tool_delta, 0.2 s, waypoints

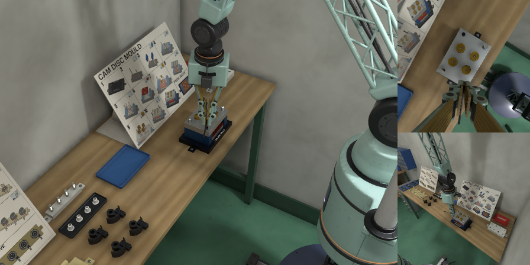R 38 988 1138, 0 100 -1, 99 0 -14, 4. Camera 1122, 1 68 73, 100 -1 0

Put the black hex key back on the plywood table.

R508500482499502502496
